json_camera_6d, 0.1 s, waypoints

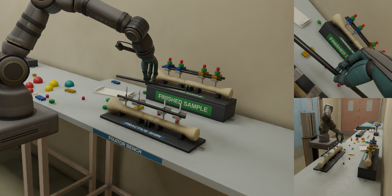R 6 -62 1052, -7 95 31, 58 -22 79, 5, tips 13 30 105, 21 47 106, 6 49 105. Base. Camera 423, 7 -95 -31
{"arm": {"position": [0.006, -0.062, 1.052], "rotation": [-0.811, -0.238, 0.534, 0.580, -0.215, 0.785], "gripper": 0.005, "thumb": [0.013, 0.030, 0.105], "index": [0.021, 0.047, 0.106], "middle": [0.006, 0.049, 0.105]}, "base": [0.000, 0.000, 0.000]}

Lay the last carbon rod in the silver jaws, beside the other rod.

{"arm": {"position": [0.026, -0.036, 1.002], "rotation": [-0.798, -0.239, 0.554, 0.599, -0.209, 0.773], "gripper": 0.000, "thumb": [0.015, 0.043, 0.101], "index": [0.019, 0.040, 0.104], "middle": [0.005, 0.043, 0.103]}, "base": [0.000, 0.000, 0.000]}
